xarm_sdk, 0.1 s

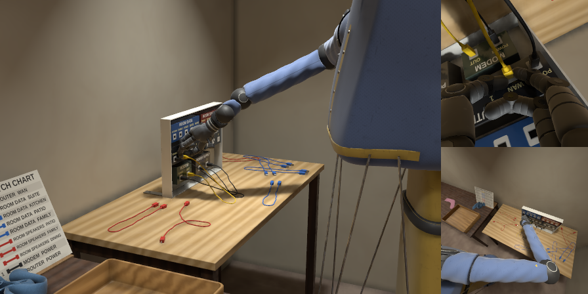R 740 -647 1001, 72 -13 -68, 53 74 42, 0, tips 0 -22 165, 15 6 174, -15 -25 119. Base. Camera 290 1586 1573, 12 -96 -23, -99 -13 0
arm.set_servo_cartesian([740.1, -647.4, 1001.2, 148.1, 37.0, 124.1])
arm.set_gripper_position(0)
arm.move_thumb(0.0, -21.7, 165.0)
arm.move_index(15.2, 5.5, 173.6)
arm.move_middle(-15.2, -25.4, 118.8)
base.move(0.0, 0.0, 0.0)

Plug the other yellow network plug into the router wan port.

arm.set_servo_cartesian([745.2, -650.1, 1002.1, 147.4, 37.4, 123.6])
arm.set_gripper_position(1)
arm.move_thumb(0.0, -3.5, 155.9)
arm.move_index(15.2, -12.1, 164.8)
arm.move_middle(-15.2, -25.4, 118.6)
base.move(0.1, 0.0, 0.0)
